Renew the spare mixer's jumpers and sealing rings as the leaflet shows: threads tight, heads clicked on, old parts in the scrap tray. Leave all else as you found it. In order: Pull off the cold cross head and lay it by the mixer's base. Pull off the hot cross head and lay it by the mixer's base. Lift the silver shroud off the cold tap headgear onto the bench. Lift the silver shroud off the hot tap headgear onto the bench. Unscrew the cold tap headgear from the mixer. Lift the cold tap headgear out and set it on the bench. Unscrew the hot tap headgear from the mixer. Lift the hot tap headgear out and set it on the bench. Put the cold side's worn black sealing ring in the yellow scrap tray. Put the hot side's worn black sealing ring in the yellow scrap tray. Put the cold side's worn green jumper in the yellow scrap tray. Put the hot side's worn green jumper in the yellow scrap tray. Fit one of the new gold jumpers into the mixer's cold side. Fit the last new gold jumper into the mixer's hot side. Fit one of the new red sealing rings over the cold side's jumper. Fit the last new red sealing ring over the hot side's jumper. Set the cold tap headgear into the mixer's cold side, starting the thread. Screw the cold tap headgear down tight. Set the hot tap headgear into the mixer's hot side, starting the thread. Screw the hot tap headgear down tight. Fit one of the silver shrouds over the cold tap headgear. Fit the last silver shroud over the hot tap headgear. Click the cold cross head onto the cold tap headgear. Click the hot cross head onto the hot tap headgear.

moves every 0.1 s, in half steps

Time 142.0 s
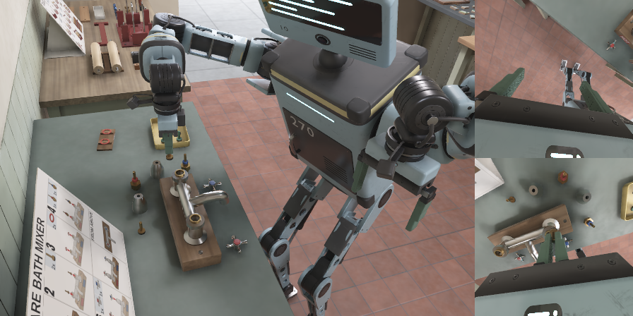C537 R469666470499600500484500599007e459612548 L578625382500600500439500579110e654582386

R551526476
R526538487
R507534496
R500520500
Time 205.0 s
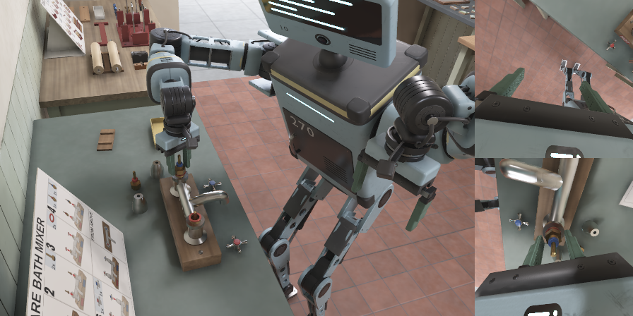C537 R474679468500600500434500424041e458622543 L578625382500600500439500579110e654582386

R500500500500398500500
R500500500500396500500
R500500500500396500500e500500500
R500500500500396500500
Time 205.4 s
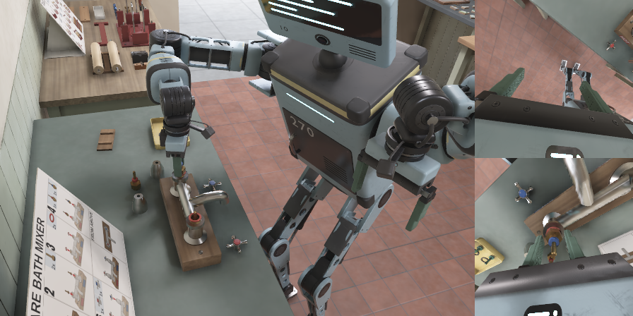C537 R474679468500600500507500400041e458623543 L578625382500600500439500579110e654582386

R501500499500396500500
R500500500500398500500
R500500500500398500500e500500500
R500502500500396500500
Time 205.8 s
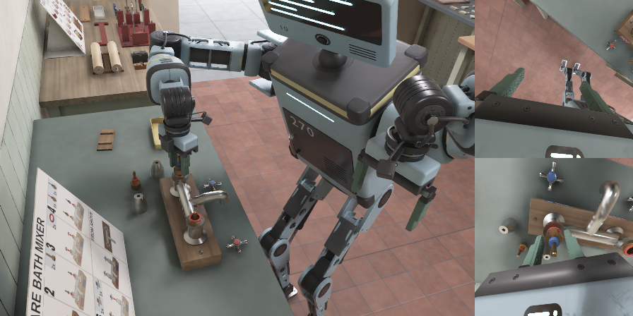C537 R474679467500600501576500435041e458623543 L578625382500600500439500579110e654582386

R500500500499396501500
R500500500500396500500
R500500500500398500500e500500500
R500500500499396499500
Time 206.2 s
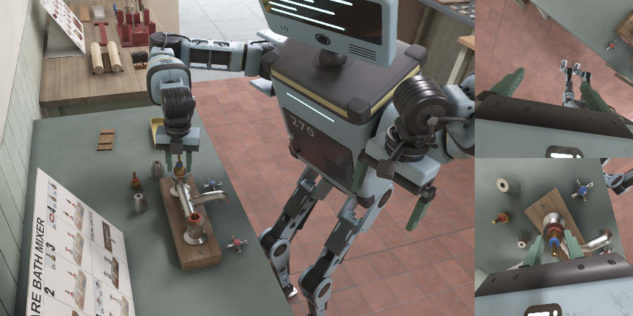C537 R474679467500600500600500508041e458624543 L578625382500600500439500579110e654582386

R500500500500396500500
R500500500500396500500
R500500500500396500500e500498500
R499500501500396500500
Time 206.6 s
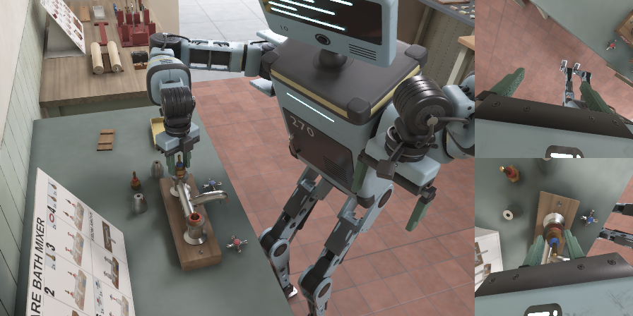C537 R474679468500600500565500576041e458625543 L578625382500600500439500579110e654582386

R500500500500396500500
R500500500500396500500
R500500500500396500500e500500500
R500500500500398500500
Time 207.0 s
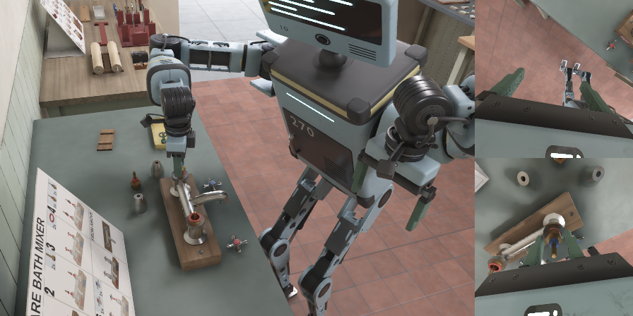C537 R474679468500600500491500600041e458626543 L578625382500600500439500579110e654582386

R500500500500396500500
R500500500500396500500
R500500500500396500500e500498500
R500500500500408500500
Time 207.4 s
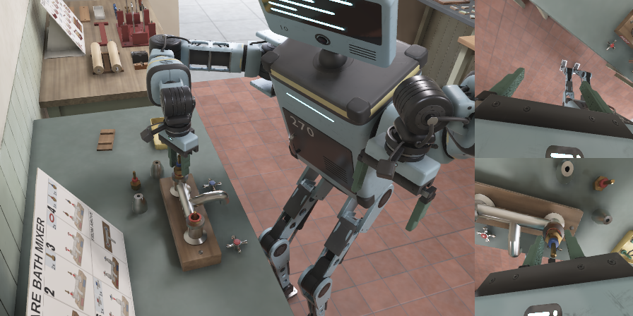C537 R474679468500600500423500564041e457626543 L578625382500600500439500579110e654582386

R500500500500436500500
R500500500500464500500
R500500500500486500500
hold
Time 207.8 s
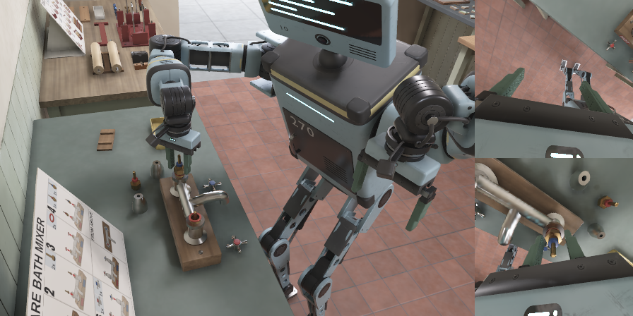C537 R474679468500600500410500544041e457626543 L578625382500600500439500579110e654582386

hold
R500500500500500500460
hold
hold
hold
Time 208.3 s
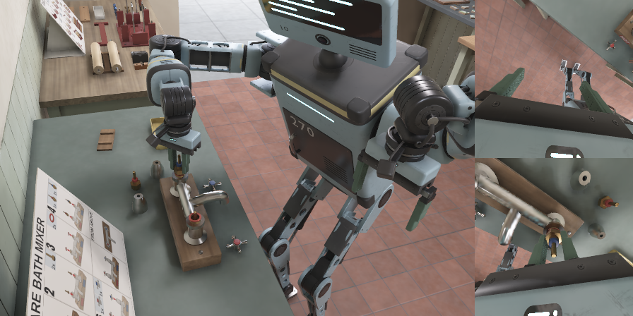C537 R474679467500600500410500544027e457626543 L578625382500600500439500579110e654582386

R497500500500514500500
R499500501500554500500
R499500501500590500500e500494500
R499500501500604500500
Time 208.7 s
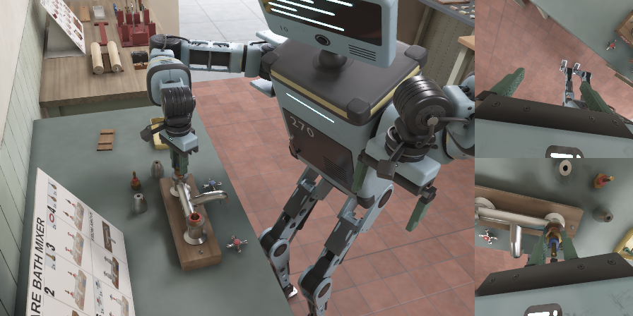C537 R474679467500600500440500580027e457626543 L578625382500600500439500579110e654582386

R499500501500606500500
R499500501500606500500
R500500500500608500500e502494496
R500500500500608500500
